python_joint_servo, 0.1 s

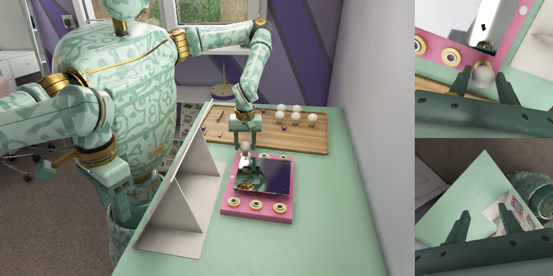R joints 141 77 -116 120 -117 120 100, 395 -373 281, 0 0 -100, -99 17 0, 53. L joints 109 46 -124 126 -123 75 -3, 388 194 75, 1 -2 -100, -90 -45 0, 47. Torso joints 275. Base. Camera 799 -617 700, -49 69 -54, 84 54 -7
right.servo_j([2.459, 1.349, -2.032, 2.092, -2.042, 2.102, 1.750])
right.gripper.move(0.053)
left.servo_j([1.900, 0.795, -2.159, 2.196, -2.142, 1.302, -0.056])
left.gripper.move(0.047)
torso.move(0.275)
base.move(0.000, 0.000, 0.000)

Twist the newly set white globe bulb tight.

left.servo_j([1.826, 0.829, -2.071, 2.197, -2.191, 1.376, 0.390])
